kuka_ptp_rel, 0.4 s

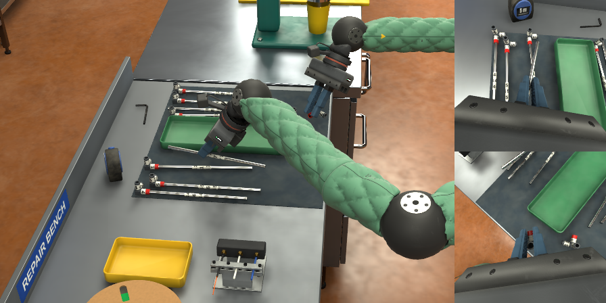R joints 75 -15 -71 54 -95 66 -35, 817 495 973, -6 62 -78, 99 10 0, 13. L joints 66 72 -65 82 -124 64 47, 873 784 956, 50 32 -81, 54 -84 0, 7. Torso joints 652. Camera -307 1536 1990, 66 -46 -60, -60 -80 -5

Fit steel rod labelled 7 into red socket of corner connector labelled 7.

R: PTP_REL {A1 1.05, A2 -1.16, A3 3.13, A4 -7.90, A5 7.55, A6 9.67, A7 -21.14}
R: GRIP(0.0)
L: PTP_REL {A1 -1.18, A2 3.37, A3 0.95, A4 5.00, A5 8.75, A6 -4.93, A7 -15.74}
L: GRIP(0.3)
